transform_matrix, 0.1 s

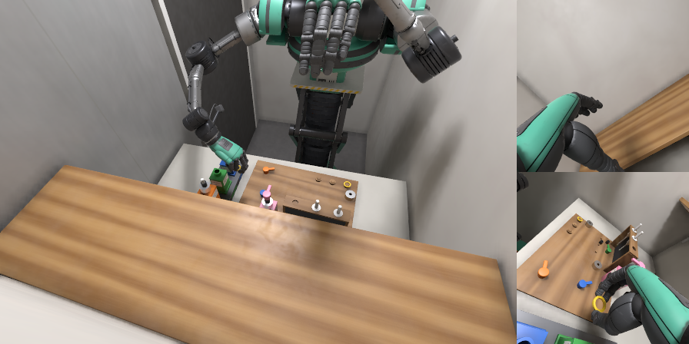R 466 -242 157, 3 1 -100, 16 99 1, 20, tips 15 29 125, 24 65 125, 7 64 126, -10 41 59, -22 41 53. L 582 2 624, 50 0 -87, -87 0 -50, 96, tips 15 12 123, 21 -106 124, 4 -106 125, -13 -107 122, -28 -104 102. Base. Camera 980 46 855, -57 -23 -78, -28 96 -8
right matrix: -0.987 0.156 0.035 0.466 0.156 0.988 0.008 -0.242 -0.033 0.014 -0.999 0.157; gripper: 0.020; thumb: 0.015 0.029 0.125; index: 0.024 0.065 0.125; middle: 0.007 0.064 0.126; ring: -0.010 0.041 0.059; little: -0.022 0.041 0.053
left matrix: 0.004 -0.869 0.495 0.582 -1.000 -0.004 0.001 0.002 0.001 -0.495 -0.869 0.624; gripper: 0.096; thumb: 0.015 0.012 0.123; index: 0.021 -0.106 0.124; middle: 0.004 -0.106 0.125; ring: -0.013 -0.107 0.122; little: -0.028 -0.104 0.102
base: 0.000 0.000 0.000

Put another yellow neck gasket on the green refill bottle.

right matrix: -0.998 0.060 0.034 0.476 0.061 0.998 0.012 -0.290 -0.033 0.014 -0.999 0.163; gripper: 0.006; thumb: 0.016 0.036 0.124; index: 0.023 0.062 0.124; middle: 0.007 0.060 0.125; ring: -0.011 0.042 0.059; little: -0.021 0.041 0.053
left matrix: 0.004 -0.869 0.495 0.582 -1.000 -0.004 0.002 0.002 0.000 -0.495 -0.869 0.624
